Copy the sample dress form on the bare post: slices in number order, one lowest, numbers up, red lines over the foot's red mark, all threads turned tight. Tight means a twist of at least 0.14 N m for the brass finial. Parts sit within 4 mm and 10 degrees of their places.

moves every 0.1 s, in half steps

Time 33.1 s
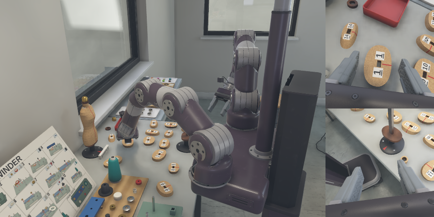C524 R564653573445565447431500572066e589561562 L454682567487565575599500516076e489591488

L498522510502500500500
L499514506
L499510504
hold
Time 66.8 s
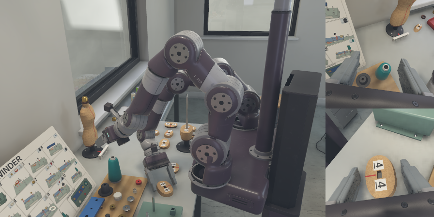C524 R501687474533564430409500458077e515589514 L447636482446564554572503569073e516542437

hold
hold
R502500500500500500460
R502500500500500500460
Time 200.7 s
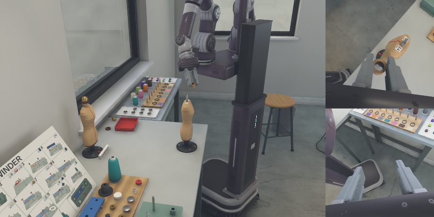C524 R623607779433564463451500587060e639529750 L537614574520576438405500469026e549512638

L510464492468502488500
L505482495483502494500
L502496499495500497500
hold
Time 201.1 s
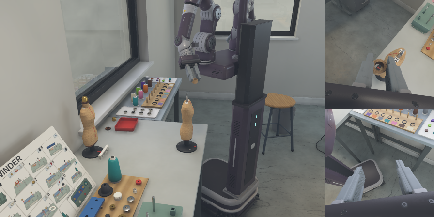C524 R623607779433564463451500587060e639529750 L539609573523564427405500470026e548511639

hold
L488502474
L473504448
L465506432
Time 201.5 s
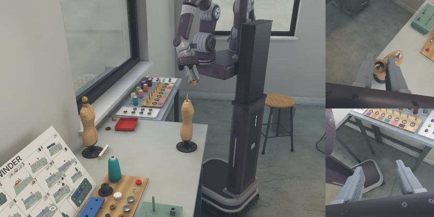C524 R624607779433564463451500587060e639529750 L536610568523564427405500470026e545513635

L462506427
L469504441
L477502458
L486506472
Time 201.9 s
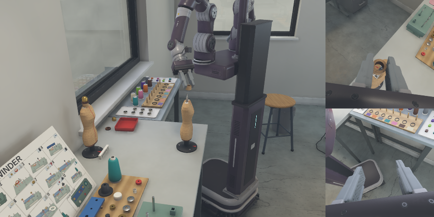C524 R623606779433564463451500587060e639529750 L529611555523564427405500470026e539516626

L492512482
L494520492
L497526497
L498528500
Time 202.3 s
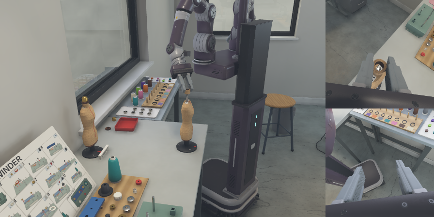C524 R623607779433564463451500587060e639529750 L528615552523564427405500470026e536519623

L500530502
L500530502
L500528500
L500524500
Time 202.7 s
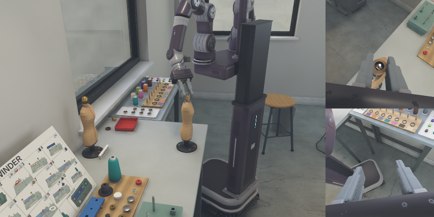C524 R623607779433564463451500587060e639529750 L528622552523564427405500470026e534523619

L500518502
hold
Le484494482
hold
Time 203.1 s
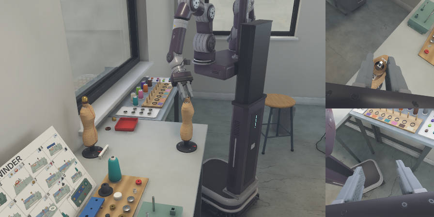C524 R623607779433564463451500587060e639529750 L528624553523564427405500470026e533524618

L500500500
hold
L500500500500500500515
hold
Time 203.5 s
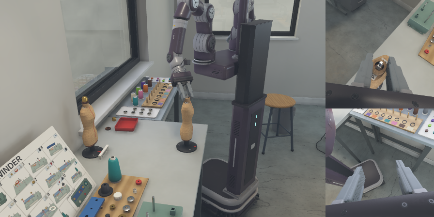C524 R623607779433564463451500587060e639529750 L528624552523564427405500470041e532524617

hold
hold
L497496503
L492480523
L482464541500502500500
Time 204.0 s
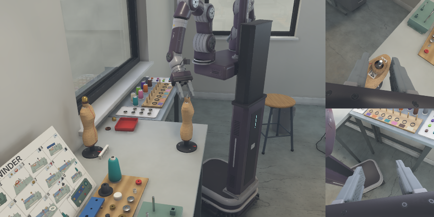C524 R623606779433564463451500587060e639529750 L527623554523564427405500470041e532523619

L462456557504508499500
L438462561509518496509
L407494545514534495500
L381528525520550494500
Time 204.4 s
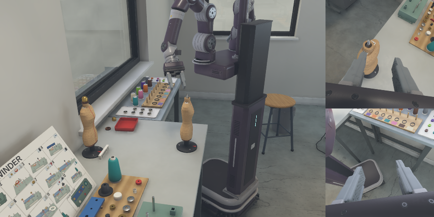C524 R624607779433564463451500587060e639529750 L515616566514568428401503484050e532517628

L367546513522558493500
L367550515522562495500
L367552521521564497500
L372552527521566499500
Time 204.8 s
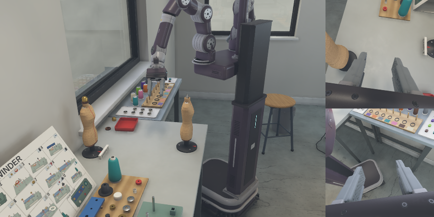C524 R623606779433564463451500587060e639529750 L487627570489578439404508528050e522522625

L376554530518568502500
L379556533516568504500
L395552532511560505500
L414546531509552506500
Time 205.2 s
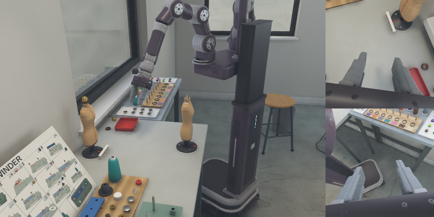C524 R623606779433564463451500587060e639529750 L462639576464584459427503568050e515533621

L427542530506546508500
L437540530504544509500
L444540534502542511500
L446540534502540511500
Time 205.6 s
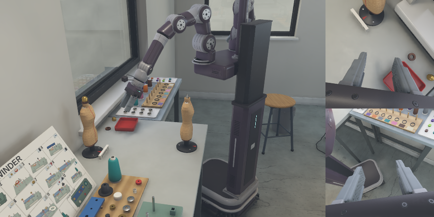C524 R623607779433564463451500587060e639529750 L448649583450583476453497588050e519553624

Re500498500 L444544538501542513500e509594506
L435556548500550518500
L429564557497556522500
L434566562494558525500
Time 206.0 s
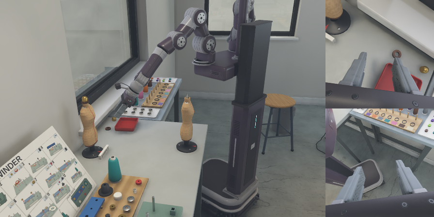C524 R623606779433564463451500587060e639529750 L434661593436577496486494599050e518574624

Re500498500 L443566566491554529500e478592490
L459552558491544527500
L473538543493532521500
L488520524497516512500
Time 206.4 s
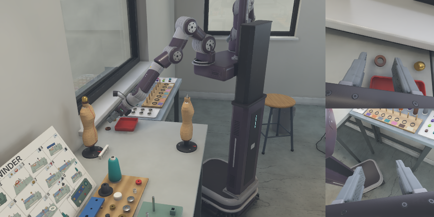C524 R623606779433564463451500587060e639529750 L425673605426566515520500598050e513590623

L498506510
hold
hold
hold
hold
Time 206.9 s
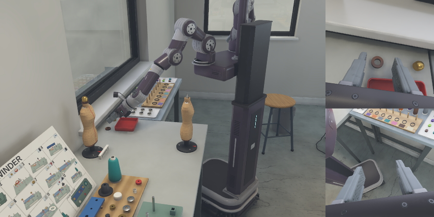C524 R623607779433564463451500587060e639529750 L424674606425564516521500598050e513591623

L492516500500502500500
Re500498500 L483534502e474522488
L478544505
L478542505
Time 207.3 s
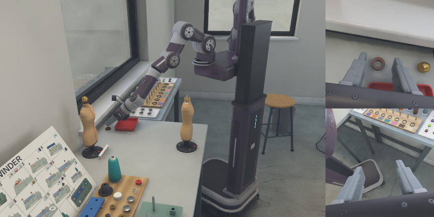C524 R623606779433564463451500587060e639528750 L421680607426565517522500597050e509596621

L482534506500500502500
Re500498500 L489522503e481514493
Re500496500 L493514502e481502491
Re500496500 L496510501e487502495
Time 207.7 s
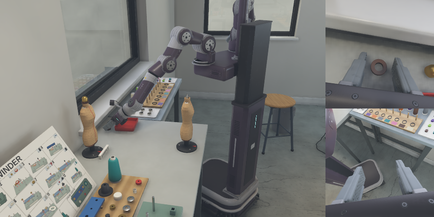C524 R623606779433564463451500587060e639528750 L418686608425564517523500597050e505600620

Le494504499
hold
L502498500500500500500
L502498500500500500460
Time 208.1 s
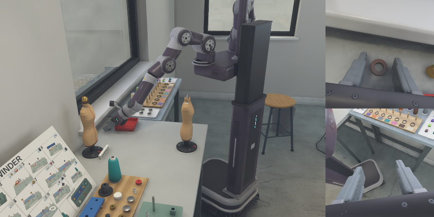C524 R623606779433564463451500587060e639528751 L418687608425564517522500597050e504601620

L500498500500500500460
L500498500500500500468
hold
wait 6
L502496500
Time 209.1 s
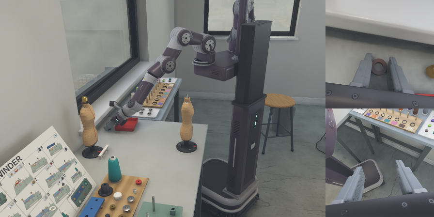C524 R623607779433564463451500587060e639528751 L418687608425564517522500597031e504601620

hold
hold
hold
Re500500498 L502470500e491462494
Re496510493 L503438497500498498500e491428494
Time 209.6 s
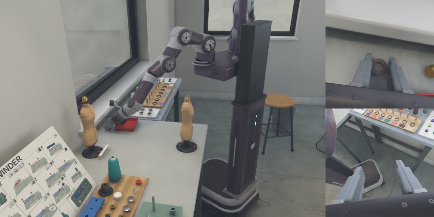C524 R623606779433564463451500587060e639528750 L418685608425564517522500597031e504598620

Re498512493 L516418477502484490500e501400496
L534410455506466483500
L555408435507450479500
L575416428506438475500
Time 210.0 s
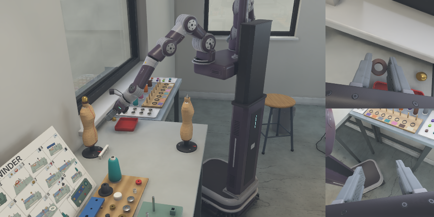C524 R623607779433564463451500587060e639530750 L424667599429571502500496600031e506575620

L587418428504432474500
L596420435503430478500
L602422442500430482500
L609424448497430485500
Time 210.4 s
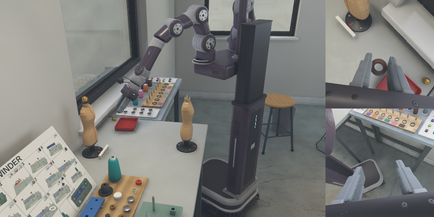C524 R623607779433565463451500587060e639530749 L444649584447580473451497587031e515552624

L614426453495432488500
L619432459494434492500
L624436464491434496500
L627438469488434497500
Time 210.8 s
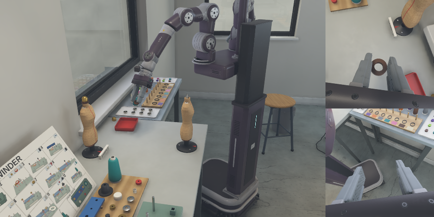C524 R623607779433565463451500587060e639530749 L468634575469580448416503555031e530542632

L628438473488436499500
L629440476485438501500
L629442476483440502500
L627442477483442502500
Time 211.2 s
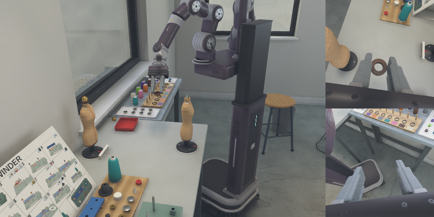C524 R623607779433564463451500587060e639530750 L495621569494574432401504513031e538528635

L625448483485444503500
L618452489485448503500
L594462494485458501500
L569472496490468500500
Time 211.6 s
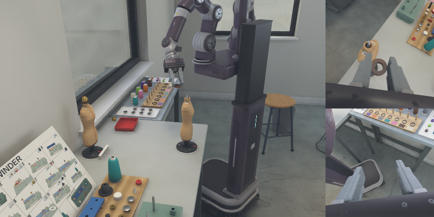C524 R624607779433564463451500587060e639530750 L519611566517566427402500478031e542519636

L537486499494482501500
L513496499
hold
hold
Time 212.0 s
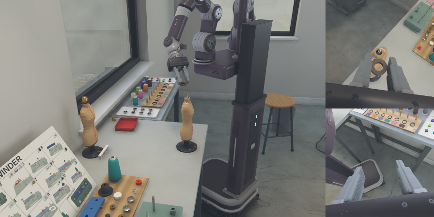C524 R623607779433564463451500587060e639530750 L524610566522564427404499470031e543518636

hold
hold
hold
L498500500
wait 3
L508502477500498498500
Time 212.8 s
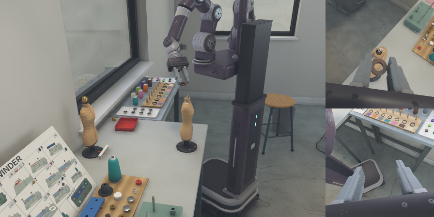C524 R623607779433564463451500587060e639530750 L524610565522564427404500470031e543518636

L516506452
L515506448
L513506456
L510508467
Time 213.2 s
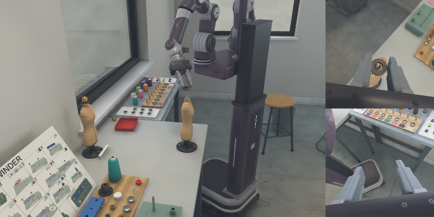C524 R623606779433564463451500587060e639530750 L527611555524565427405501470031e541520630

L507512479
L504518491
L501524496
L498526500
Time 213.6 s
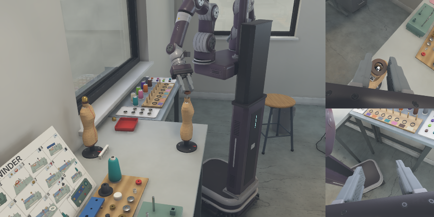C524 R623607779433564463451500587060e639530750 L528616553524564427405500469031e540523627

L498524500
L500522502
L500516502
hold
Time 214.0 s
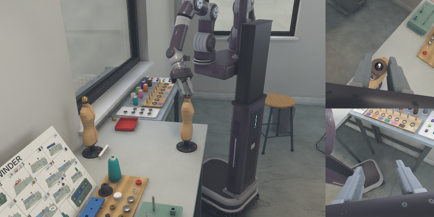C524 R623607779433564463451500587060e639530750 L528620553523564427405500470031e538526625

L500502500
hold
hold
L500498500500500500515
hold
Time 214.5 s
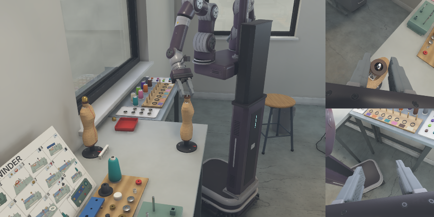C524 R623607779433564463451500587060e639530750 L528620553523564427405500470046e538526625

L500500502
hold
L497496503
L493482521
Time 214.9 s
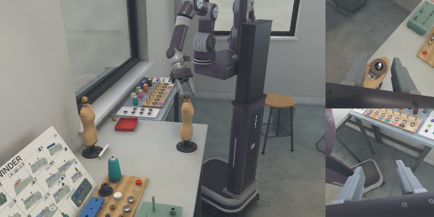C524 R623607779433564463451500587060e639530750 L528620553523564427405500470046e538526625

L484466541
L467458562501496502500
L449466574507492506500
L429504571512484511500
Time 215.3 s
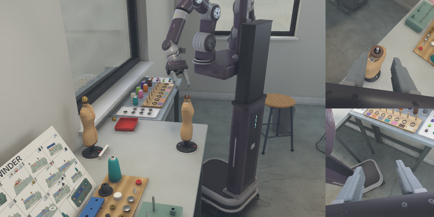C524 R624607779433564463451500587060e639530749 L521613565524566429405499467046e539519633

L410544565517476516500
L401566560518472519500
L399568562518472519500
L401566562518474519500
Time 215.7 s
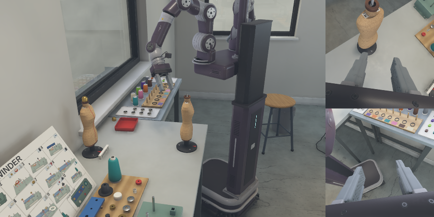C524 R623606779433564463451500587060e639530750 L502624579528576442414493449046e523525632

L402564565518474521500
L402564565518474521500
L402564565518474521500
L400564564518472521500
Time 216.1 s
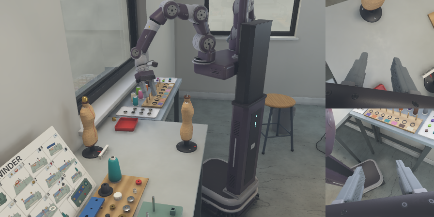C524 R623607779433564463451500587060e639530750 L481638594527586457427489432046e508535632

L400564564518472521500
L400564566518474521500
L401562569517474523500
L403560569519474523500
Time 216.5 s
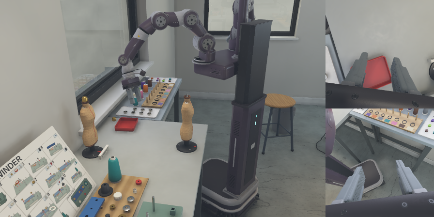C524 R623607779433564463451500587060e639530750 L461651608522594473444489418046e495548635

L403560569519474523500
L402560567517474523500
L402560567517474523500
Re500502500 L406556564520474521500e456564510
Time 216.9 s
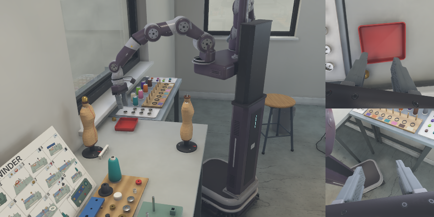C524 R623607779433564463451500587060e639530750 L440664623512598488463493408046e486564638

L416552560518476521500
L433542550514480518500
L452530538511486515500
L474514521508492510500
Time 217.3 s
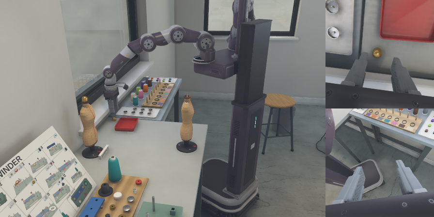C524 R623607779433564463451500587060e639530749 L425673634503600499477500403046e481577640

hold
hold
L500498498500500502500
hold
